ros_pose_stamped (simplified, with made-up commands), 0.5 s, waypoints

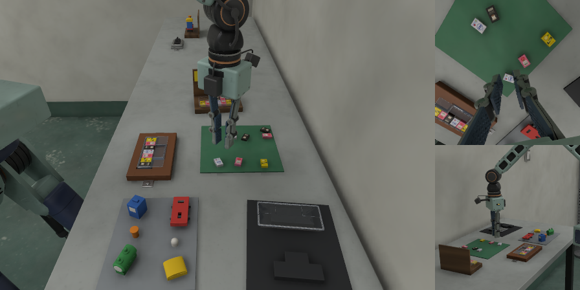R 506 242 873, 0 0 -100, 96 -28 0, 21. Camera 661 -300 1272, -24 76 -60, 95 30 0
pose: {position: {x: 0.5060, y: 0.2419, z: 0.8734}, orientation: {x: 0.799, y: 0.601, z: 0.000, w: 0.000}}
gripper: {position: 0.0215}

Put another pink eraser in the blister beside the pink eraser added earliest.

pose: {position: {x: 0.5465, y: 0.2418, z: 0.8418}, orientation: {x: 0.692, y: 0.722, z: 0.002, w: 0.001}}
